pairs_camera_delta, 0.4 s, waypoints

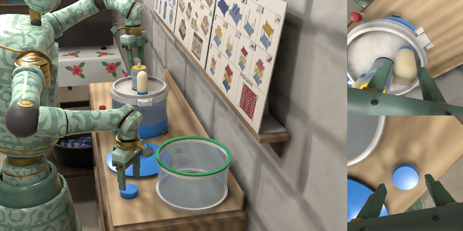R -137 198 1380, -1 89 45, -45 39 -80, 71. L -149 -209 1784, 6 92 38, 59 -34 73, 51. Base. Camera 848, 2 -90 -44

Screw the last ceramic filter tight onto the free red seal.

L: position x=+0 y=+1 z=+0 rotation rx=+3.0 ry=-12.0 rz=-0.1 | base forward=+0 left=+0 turn_left=+0.0
